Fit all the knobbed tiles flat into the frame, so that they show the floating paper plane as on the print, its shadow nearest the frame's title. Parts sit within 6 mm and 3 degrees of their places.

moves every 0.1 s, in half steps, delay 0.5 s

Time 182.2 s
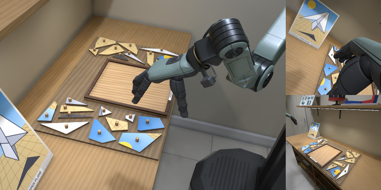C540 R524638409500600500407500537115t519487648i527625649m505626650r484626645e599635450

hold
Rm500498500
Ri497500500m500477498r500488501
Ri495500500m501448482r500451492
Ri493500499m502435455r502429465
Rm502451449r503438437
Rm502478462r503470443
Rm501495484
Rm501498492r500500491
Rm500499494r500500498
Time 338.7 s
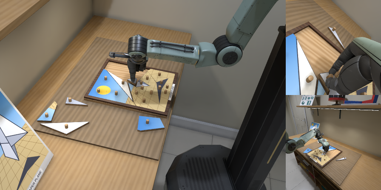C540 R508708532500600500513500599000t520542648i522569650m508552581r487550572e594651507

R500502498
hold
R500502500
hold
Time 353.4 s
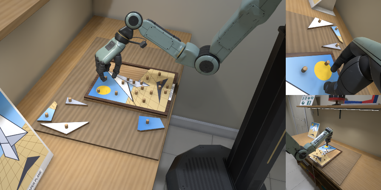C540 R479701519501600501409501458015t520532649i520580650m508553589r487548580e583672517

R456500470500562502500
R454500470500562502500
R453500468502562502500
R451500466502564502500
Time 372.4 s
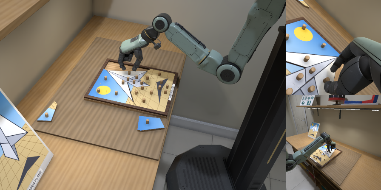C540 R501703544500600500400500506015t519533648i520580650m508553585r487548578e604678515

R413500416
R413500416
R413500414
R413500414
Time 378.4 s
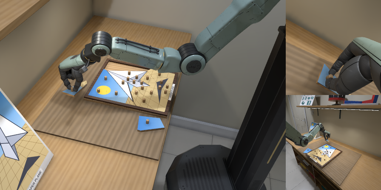C540 R449699499499600499412499547001t519541649i522568650m508553580r486550572e561661501

R584500601502548498500
R584502601502550498500
R584502601502550498500
R573500588502542498500
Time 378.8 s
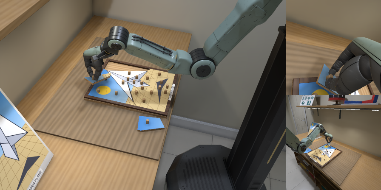C540 R470699524499600499438500579001t519541649i522568650m508553580r486550572e576669508

R558502571502532498500
R535502544502522498500
R513502518
hold
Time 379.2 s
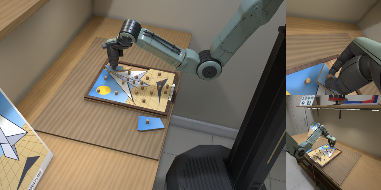C540 R489699546499600499471500596001t520541649i522568650m508553580r486550572e584672513

R500500500502500498500
hold
R502506502500498500500
R502518502500494500500
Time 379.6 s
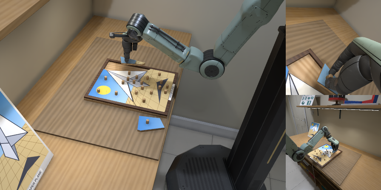C540 R500700559499600499492501600000t520541649i522568650m508553580r486550572e586673515

R502528502500494500500
R500534502
R500532500
R502528500
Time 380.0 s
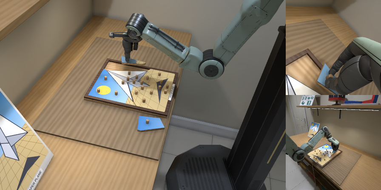C540 R500700559500600500492500600001t520541649i522568650m508553580r486550572e586673515

R504518499
R512510500t500505499
R516502501
R516500501
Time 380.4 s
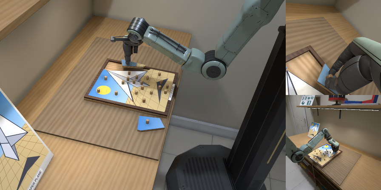C540 R500706560500600500489500599001t520541649i522568650m508553580r486550572e589674515

R516500501
R516500501
R514500499
R510500500
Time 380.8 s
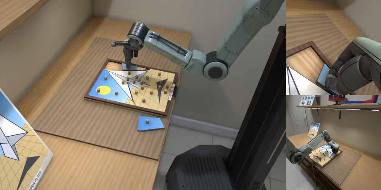C540 R502710560500600500489500599001t520541649i522568650m508553580r486550572e592675514

R506502501
R502504502
R500504500
hold
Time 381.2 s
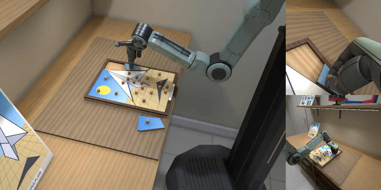C540 R505710560500600500489500599001t520541649i522568650m508553580r486550572e595676514

hold
Rt500504499i501497499
R500500500t500501500i500499500
R500498500t500499500i500501500
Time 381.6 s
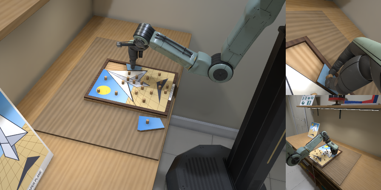C540 R506710560500600500489500599001t520541649i522568650m508553580r486550572e595676514

hold
Rt500499500i500501500
Rt500499500i500501500
Rt500496500i499504500
R500496500t500494500i499507500m500500503r500499503
R500482500t500493500i499509500m500498505r500499505
R502468498500498500500t500496500i499507500r501499506
R505464481500488500500m500500506r501499505
R508468458500476500500m500500503
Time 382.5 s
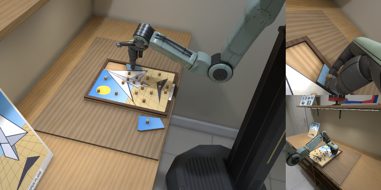C540 R506710560500600500489500599003t520539649i522570650m508553580r486550572e595676514

R516480424500458500500m500500503
R522490396500440500500m500500502
R523496384500434500500r500500501
R523500384498434500500
